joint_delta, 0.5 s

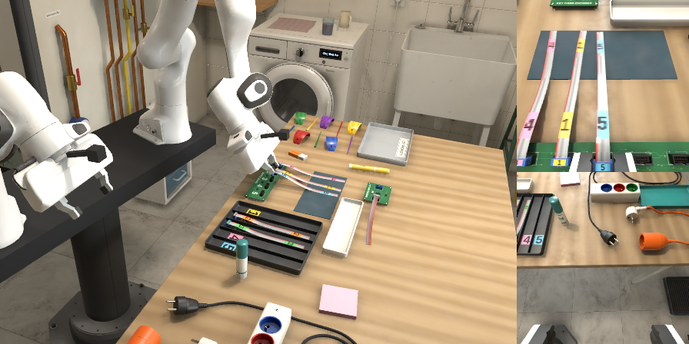R joints 54 -60 -71 164 -94 34 -132, 470 -360 208, 62 11 -78, 17 -99 0, 80. L joints -6 20 23 133 -114 25 -48, 576 194 53, 64 12 -76, 18 -98 0, 16. Camera 1141 -875 747, -43 75 -51, 86 52 4

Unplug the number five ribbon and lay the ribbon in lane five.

L488361493528763430245484
